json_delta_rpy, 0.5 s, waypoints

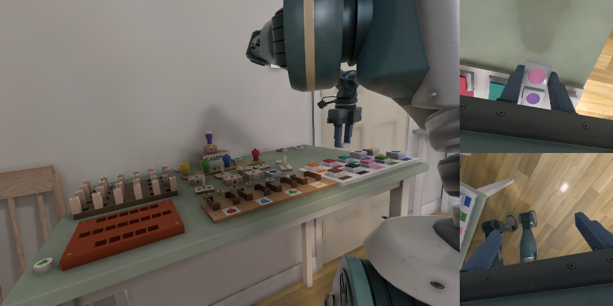R 384 -271 236, 0 0 -100, 0 -100 0, 110. L 477 122 57, 7 6 -100, 72 -70 1, 36. Base. Camera -361 210 211, 91 37 -20, 36 -93 -10

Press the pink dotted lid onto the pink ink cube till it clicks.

{"right": {"position": {"x": -0.1, "y": 0.0, "z": -0.1}}, "left": {"position": {"x": -111.8, "y": -42.7, "z": 1.8}, "rotation": {"roll": -0.1, "pitch": 0.9, "yaw": -0.5}, "grip": 0.25}, "base": {"forward": -0.1, "left": -0.1, "turn_left": 0.0}}
